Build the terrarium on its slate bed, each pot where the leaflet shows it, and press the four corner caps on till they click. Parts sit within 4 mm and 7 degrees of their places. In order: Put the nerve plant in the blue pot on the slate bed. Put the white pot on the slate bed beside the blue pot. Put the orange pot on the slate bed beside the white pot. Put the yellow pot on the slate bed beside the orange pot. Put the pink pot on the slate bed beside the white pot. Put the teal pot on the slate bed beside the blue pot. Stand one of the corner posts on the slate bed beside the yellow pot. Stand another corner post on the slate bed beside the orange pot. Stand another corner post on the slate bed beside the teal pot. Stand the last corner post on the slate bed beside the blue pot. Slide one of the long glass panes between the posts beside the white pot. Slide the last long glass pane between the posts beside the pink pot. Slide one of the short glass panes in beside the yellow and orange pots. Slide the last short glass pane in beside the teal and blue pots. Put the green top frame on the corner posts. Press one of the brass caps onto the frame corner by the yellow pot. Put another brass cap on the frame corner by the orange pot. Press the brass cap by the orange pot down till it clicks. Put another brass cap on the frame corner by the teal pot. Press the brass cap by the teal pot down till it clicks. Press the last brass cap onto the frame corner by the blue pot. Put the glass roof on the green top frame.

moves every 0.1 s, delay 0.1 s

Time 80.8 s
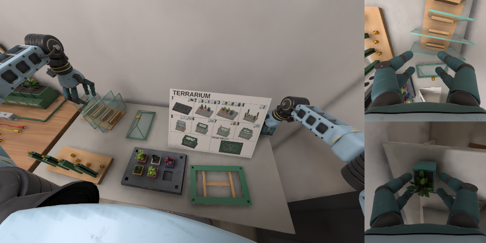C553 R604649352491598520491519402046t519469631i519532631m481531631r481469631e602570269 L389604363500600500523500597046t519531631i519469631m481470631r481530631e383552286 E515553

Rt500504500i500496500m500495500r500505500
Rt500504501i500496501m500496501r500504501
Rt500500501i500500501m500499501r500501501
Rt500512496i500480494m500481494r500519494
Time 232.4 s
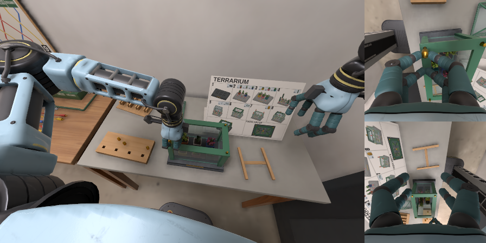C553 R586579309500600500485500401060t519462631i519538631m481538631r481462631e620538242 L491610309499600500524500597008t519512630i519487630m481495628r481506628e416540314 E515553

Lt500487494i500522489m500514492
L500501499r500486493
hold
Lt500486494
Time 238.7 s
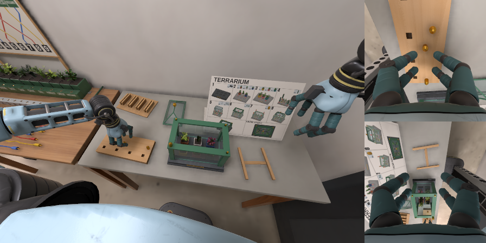C553 R586579309500600500485500401060t519462631i519538631m481538631r481462631e620538242 L430640329500600500525500597030t519523631i519477631m481477631r481522631e379554279 E515553

L500522498
L500516499
L500508499
hold
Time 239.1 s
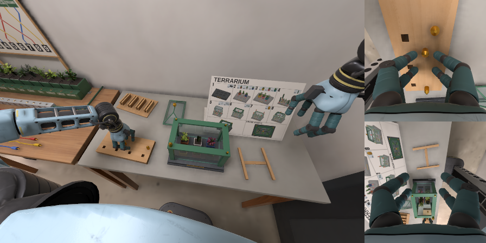C553 R586579309500600500485500401060t519462631i519538631m481538631r481462631e620538242 L430648328500600500525500597030t519523631i519477631m481477631r481522631e381555282 E515553

hold
hold
Lt500489500i500512500m500512500r500489500
hold
Lt500497500i500503500m500503500r500498500
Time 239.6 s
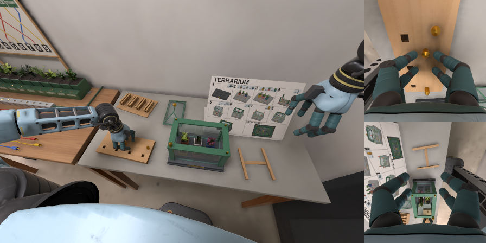C553 R586579309500600500485500401060t519462631i519538631m481538631r481462631e620538242 L430648328500600500525500597025t519520631i519479631m481479631r481520631e381556282 E515553

Lt500492497i500513495m500513495r500487496
Lt500484493i500525487m500525487r500475488
Lt500476487i500536477m500535477r500465478
L500499499t500476486i500535476m500528480
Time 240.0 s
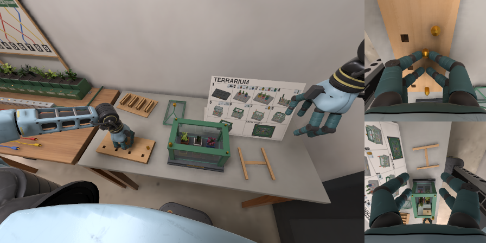C553 R586579309500600500485500401060t519462631i519538631m481538631r481462631e620538242 L430648328500600500525500597009t519513630i519488630m481495628r481506628e381556282 E515553

L500497499t500478488i500533478m500526482r500474482
L503490500500501500500t500479490i500532480m500524484r500476484
L508478501500502500500t500485493i500526486m500518489r500482489
L520467502500505500500t500490497i500517493m500509496r500491496
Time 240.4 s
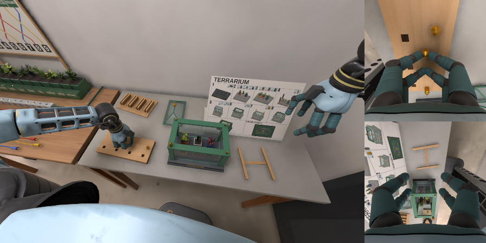C553 R586579309500600500485500401060t519462631i519538631m481538631r481462631e620538242 L430648328500600500525500597007t519512629i519488630m481495627r481505628e381555282 E515553

L534460505500508500500t500491497i500516493e508491518
L546459507500511500500t500488496i500520491m500512494r500488494e516489530
L553461508500512500500t500487494i500522489m500514492r500486492e523487536
L556464508500513500500t500486493i500523488m500516491r500484491e527486539
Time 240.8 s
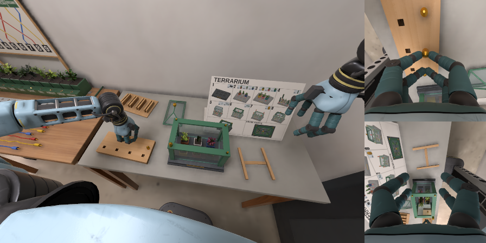C553 R586579309500600500485500401060t519462631i519538631m481538631r481462631e621538242 L440635330501600500533499594009t519513630i519488631m481495628r481506628e383553286 E515553

L557465508500513500500t500485493i500524487
L558465508500513500500t500484493i500526486m500518490r500482490
L558466508500513500500
L558466508500513500500t500485493i500525486m500517490
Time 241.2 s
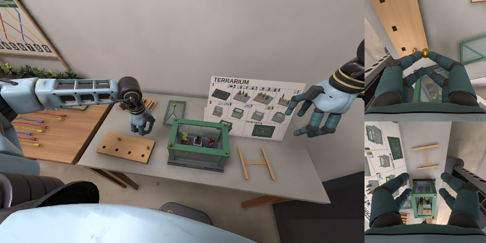C553 R586579309500600500485500401060t519462631i519538631m481538631r481462631e620538242 L460623333500600500547500588008t519512630i519488631m481495628r481506628e393548300 E515553

L558466508500514499500
L558468508500514499500t500488495i500521489m500513493r500486493e548484527
L559473508500514499500t500486494i500523487m500515491r500484491e551484524
L551485507500512499500t500485493i500525486m500517490r500483490
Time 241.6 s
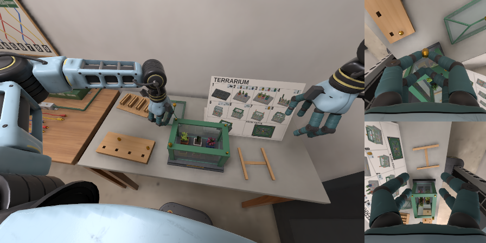C553 R586579309500600500485500401060t519462631i519538631m481538631r481462631e620538242 L480611336500600500561500579008t519512630i519488631m481495628r481506628e409543311 E515553

L535501504500508499500
L517511501
L505510500
L500505500
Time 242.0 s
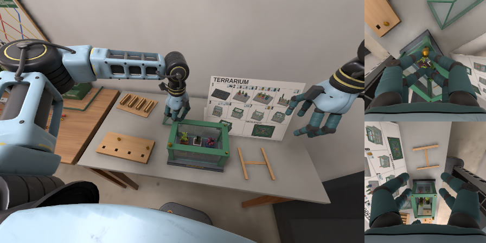C553 R586579309500600500485500401060t519462631i519538631m481538631r481462631e620538242 L494608338500600499570501572008t519512630i519488630m481495628r481506628e422541317 E515553

Lt500490496i500518492m500510495r500490495
L499501499t500495498i500511495m500503498r500496498
hold
L499501499t500494498m500504498
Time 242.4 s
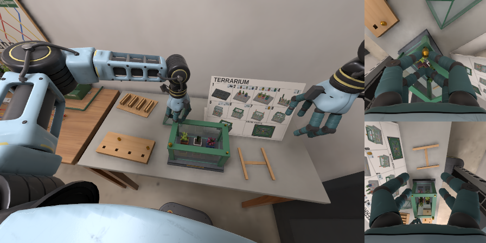C553 R586579309500600500485500401060t519462631i519538631m481538631r481462631e620538242 L495610339500600500570500572008t519512630i519488631m481495628r481506628e423542317 E515553

Lt500492498i500512495m500506498r500495498
L499500499t500492497i500513494m500507497r500494497
hold
Li500512495m500506497
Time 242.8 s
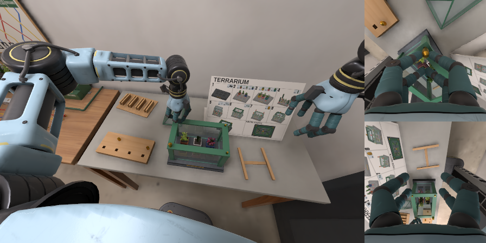C553 R586579309500600500485500401060t519462631i519538631m481538631r481462631e620538242 L495611339500600500570500572009t519513631i519488631m481494628r481507628e422542317 E515553

Lt500493498m500505498r500495498
L499501499
L499505499
L498508499i500511495r500496498
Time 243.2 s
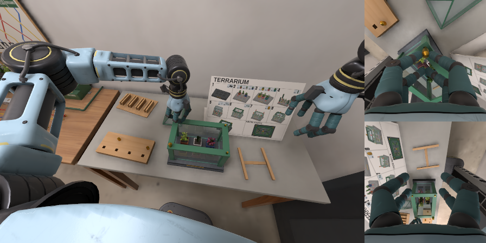C553 R586579309500600500485500401060t519462631i519538631m481538631r481462631e620538242 L495611339500600500570500572009t519513631i519488631m481494628r481507629e422542317 E515553

L499510499i500510496m500504498
L499510499t500494497
L499511499r500497498
L499510499t500494498m500503499
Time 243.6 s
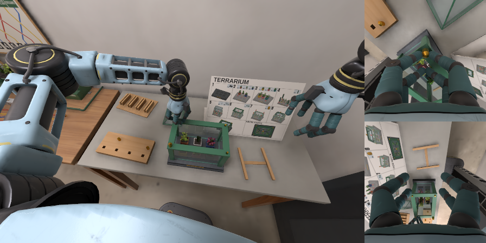C553 R586579309500600500485500401060t519462631i519538631m481538631r481462631e620538242 L495614339500600500570500572009t519513631i519488631m481494628r481507629e423543317 E515553

Lt500492497i500513494m500507497r500493497
L499502500t500488495i500519491m500512494r500487494
L498495500t500487494i500520490m500514492r500485492
L498491500t500485494i500522489m500516491r500483491
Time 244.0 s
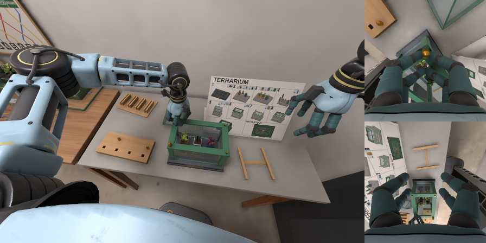C553 R586579309500600500485500401060t519462631i519538631m481538631r481462631e620538242 L495616339500600500570500572007t519512630i519489630m481495628r481506628e423544318 E515553

L498491500t500488495i500519491m500514492r500486493
L498493499t500491497i500514494m500511495r500489495
Lt500494497i500511494m500512494r500488494
L499498500t500496499i500507497m500509496r500491496
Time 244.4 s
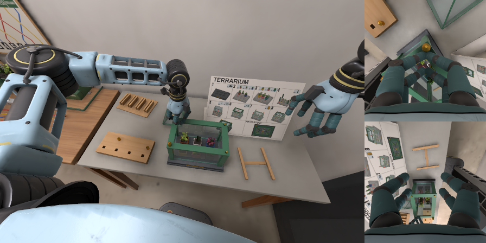C553 R586579309500600500485500401060t519462631i519538631m481538631r481462631e620538242 L495613339500600500570500572000t518506628i519497627m481495628r481506628e422543317 E515553

Lt500499500i500502499m500505498r500495498
Lt500504503i500496503m500497502r500503502
Li500493503m500494502r500505502
Lm500495502r500504502
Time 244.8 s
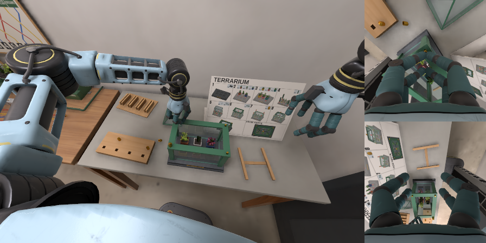C553 R586579309500600500485500401060t519462631i519538631m481538631r481462631e620538242 L495613339500600500570500572000t518508629i519495628m481494629r481507629e422543317 E515553

L499499499i500496501
hold
hold
hold
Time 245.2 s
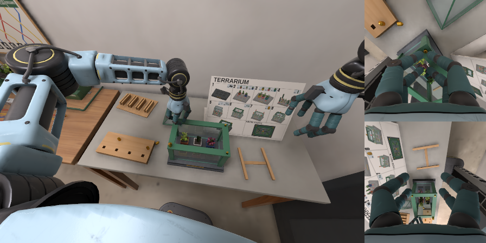C553 R586579309500600500485500401060t519462631i519538631m481538631r481462631e620538242 L495613339500600500570500572006t518511631i519489631m481489631r481511631e422543317 E515553

hold
hold
L488492493t500510500i500491500m500490500r500509500
L476486487t500512500i500488500m500488500r500512500
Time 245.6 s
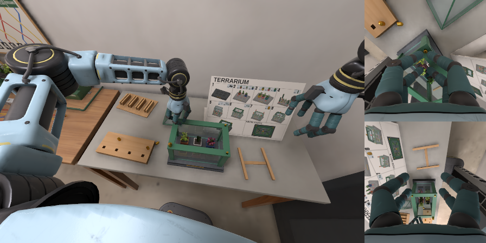C553 R586579309500600500485500401060t519462631i519538631m481538631r481462631e620538242 L495613339500600500570500572007t518511631i519488631m481489631r481511631e422543317 E515553

L460488479
L450497473
L444507470500501501500
L444514470
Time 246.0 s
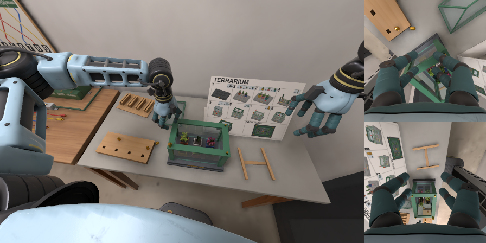C553 R586579309500600500485500401060t519462631i519538631m481538631r481462631e620538242 L484610333501600500570499572028t518522631i519478631m481478631r481522631e410542312 E515553

L448524472
L454535475
L464546480
L474552485e487515486
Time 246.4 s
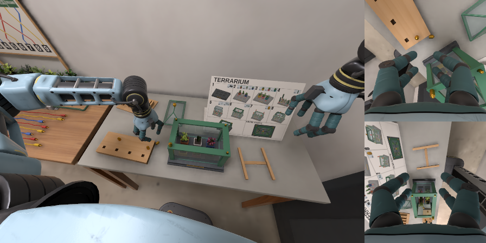C553 R586579309500600500485500401060t519462631i519538631m481538631r481462631e620538242 L464619323501600501570499571030t518523631i519477631m481477631r481523631e394547300 E515553

L485548491e497510498
L493537495e504508503
L498522498
L499510499
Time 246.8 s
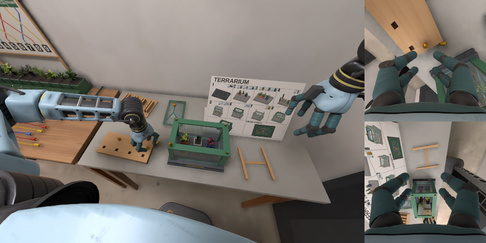C553 R586579309500600500485500401060t519462631i519538631m481538631r481462631e620538242 L459634320500600500570500571030t518523631i519477631m481477631r481523631e391551298 E515553

L500503499
hold
L500500499
hold
hold
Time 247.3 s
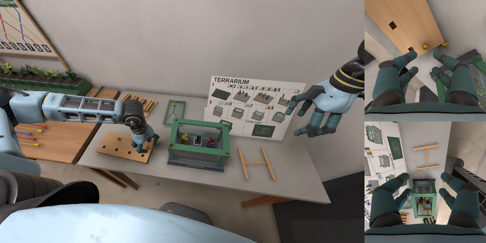C553 R586579309500600500485500401060t519462631i519538631m481538631r481462631e620538242 L459637320500600500570500571030t518523631i519477631m481477631r481523631e392552298 E515553

L500510499500499500500
L501519498
L501526498500499500500
L500526499
L500521499
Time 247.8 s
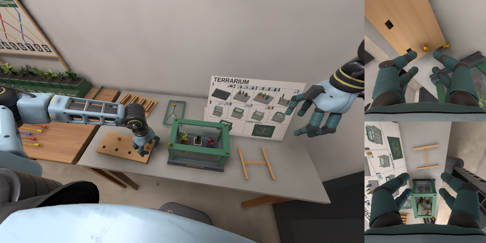C553 R586579309500600500485500401060t519462631i519538631m481538631r481462631e620538242 L459642320500600500570500572030t518523631i519477631m481477631r481523631e393554300 E515553

L500515499
L500508499
hold
hold
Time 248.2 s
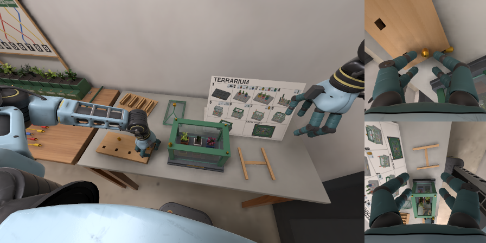C553 R586579309500600500485500401060t519462631i519538631m481538631r481462631e620538242 L459648320500600500570500572030t518523631i519477631m481477631r481523631e395556301 E515553

hold
Lt500494500i500506500m500506500r500494500
Lt500488500i500512500m500512500r500488500
Lt500496500i500504500m500504500r500496500
Lt500491496i500513495m500514495r500486495
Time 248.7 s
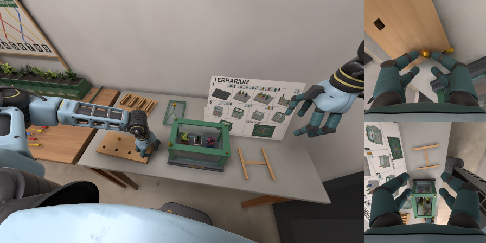C553 R586579309500600500485500401060t519462631i519538631m481538631r481462631e620538242 L459648320500600500570500572019t518517631i519482631m481482631r481518631e395556301 E515553

Lt500497500i500505500m500504500r500496500
Lt500491498i500512496m500512496r500488496
Lt500482492i500526487m500522488r500478488
Lt500475485i500536476m500530478r500470478
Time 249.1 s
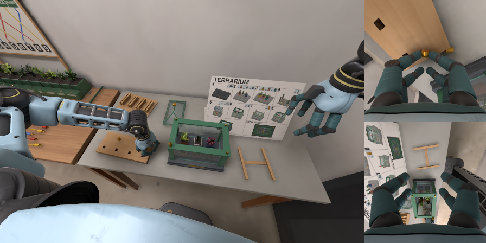C553 R586579309500600500485500401060t519462631i519538631m481538631r481462631e620538242 L459648320500600500570500572010t518513631i519486631m481492629r481509629e395556301 E515553

Lt500480489i500530482m500522486r500478486
L500498499t500483491i500528484m500519488r500481488
L500494499t500484493i500527486m500518490r500482490
L500482499t500485493i500526486m500517490r500483490
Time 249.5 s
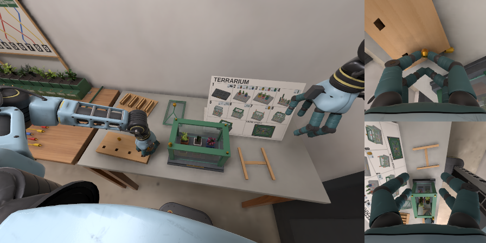C553 R586579309500600500485500401060t519462631i519538631m481538631r481462631e620538242 L459648320500600500570500572008t518510630i519487631m481495628r481505628e395556301 E515553

L500468499i500525487m500516491r500484491
L502453500t501486494i500524488m500515492r500485492
Re500501501 L506443502e495481495
L514439507i500523489m500514493r500486493
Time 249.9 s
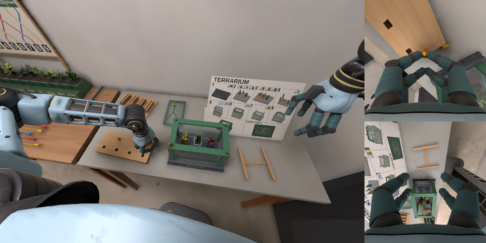C553 R586579309500600500485500401060t519462631i519538631m481538631r481462631e620538242 L459639320500600500570500572008t518511630i519487631m481495628r481505628e392554299 E515553

L523440512t500487494i500522489
L534447517m500513493r500487493
L542455521t499488495i500521490
L549464525m500512494r500488494
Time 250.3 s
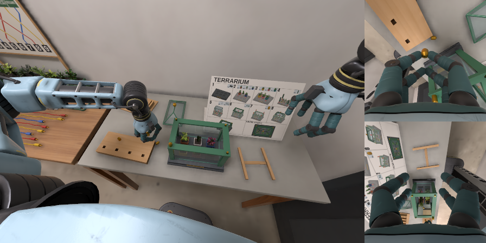C553 R586579309500600500485500401060t519462631i519538631m481538631r481462631e620538242 L466619324500600501569500572008t519511630i519487631m481495628r481506628e395547301 E515553

L553471527t500488495
L555479528i500520490e554487529
L553488526e553491524
L540501519
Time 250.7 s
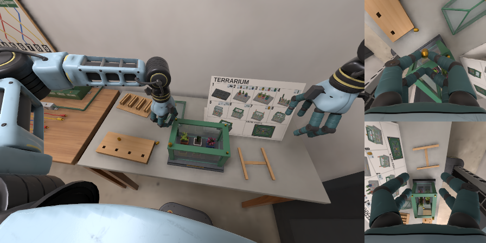C553 R586579309500600500485500401060t519462631i519538631m481538631r481462631e620538242 L484608333499600500570501572009t518511630i519487631m481494628r481506628e411541312 E515553

L524512511
L509513505
L501509501t500489496i500520491m500511495r500489495
hold
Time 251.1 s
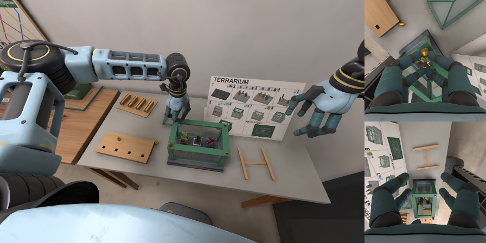C553 R586579309500600500485500401060t519462631i519538631m481538631r481462631e620538242 L494609338499600499570501572009t519511630i519487631m481494628r481506628e422541317 E515553

L499502499i500519491
Lm500510495r500490495
Lt500490495i500517492m500509495r500491495
Lt500490496i500516493m500508496r500492496
